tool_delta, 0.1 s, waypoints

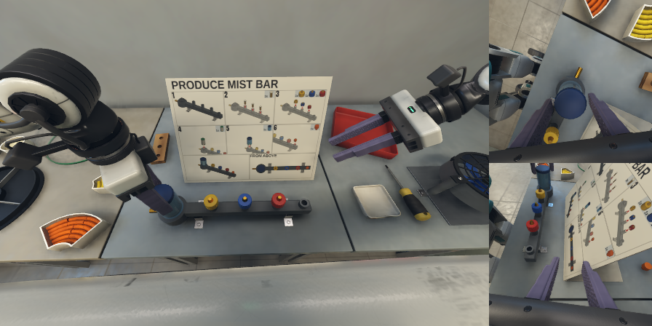R 245 326 284, -69 72 7, 9 0 100, 45. L -198 352 162, 0 100 0, -57 0 82, 70. Base. Head -3 54. Camera 484, 0 81 59, 100 0 0

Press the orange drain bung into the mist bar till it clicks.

R466574493492499506500 L502520470500488444500 B500500500 E501499
